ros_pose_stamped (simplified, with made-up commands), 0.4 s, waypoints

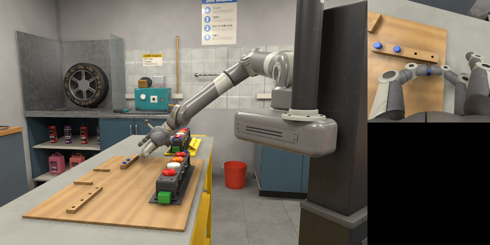R 709 220 35, 48 53 -70, 80 -59 10, 0, tips 0 -13 157, 30 96 175, 0 10 159, -30 99 175. Base. Camera -387 689 369, 83 -54 -15, -55 -84 -1
pose: {position: {x: 0.7093, y: 0.2203, z: 0.0351}, orientation: {x: -0.813, y: -0.433, z: -0.365, w: 0.131}}
gripper: {position: 0.0000}
thumb: {thumb_x: 0.0000, thumb_y: -0.0131, thumb_z: 0.1568}
index: {index_x: 0.0303, index_y: 0.0964, index_z: 0.1753}
middle: {middle_x: 0.0000, middle_y: 0.0099, middle_z: 0.1588}
ring: {ring_x: -0.0303, ring_y: 0.0991, ring_z: 0.1748}
base: {forward: 0.0000, left: 0.0000, turn_left: 0.000}

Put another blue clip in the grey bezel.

pose: {position: {x: 0.7033, y: 0.2191, z: 0.0348}, orientation: {x: -0.832, y: -0.450, z: -0.307, w: 0.106}}
thumb: {thumb_x: 0.0000, thumb_y: -0.0091, thumb_z: 0.1543}
index: {index_x: 0.0303, index_y: 0.0943, index_z: 0.1761}
middle: {middle_x: 0.0000, middle_y: 0.0025, middle_z: 0.1551}
ring: {ring_x: -0.0303, ring_y: 0.0951, ring_z: 0.1761}
base: {forward: -0.0002, left: 0.0000, turn_left: 0.000}
